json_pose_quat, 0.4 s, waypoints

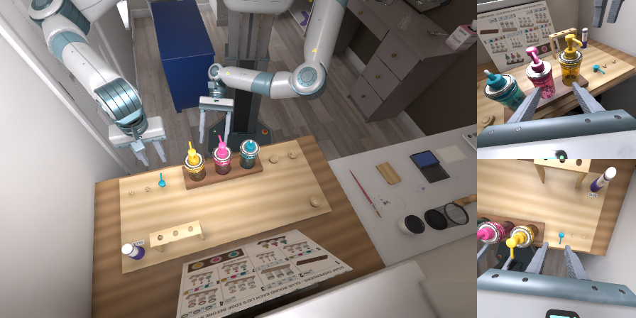R 618 -339 1048, 0 1 -100, 26 -97 -1, 42. L 486 -161 955, 84 -9 -53, -11 -99 -1, 82. Base. Camera 961 -115 1656, -49 6 -87, 2 100 5
{"right": {"position": [0.618, -0.339, 1.048], "rotation": [0.004, -0.991, -0.130, 0.000], "gripper": 0.042}, "left": {"position": [0.486, -0.161, 0.955], "rotation": [0.023, 0.874, -0.048, 0.483], "gripper": 0.082}, "base": [0.000, 0.000, 0.000]}

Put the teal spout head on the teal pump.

{"right": {"position": [0.624, -0.360, 0.902], "rotation": [0.001, -0.991, -0.130, -0.002]}}
